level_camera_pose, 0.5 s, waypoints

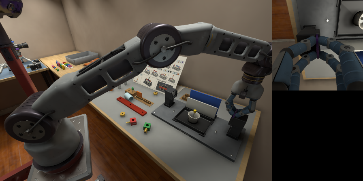R 417 385 417, -1 100 0, -69 -1 72, 1, tips 18 -9 146, 18 8 146, -18 8 147, -18 -8 147. Base. Camera 1291, -3 52 86, 100 6 0
R604596354499600500431499572001t500500500i500500500m500500500r500500500 B500500500

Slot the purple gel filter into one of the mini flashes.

R604596354498600500431499572011t500493500i500508500m500508500r500493500
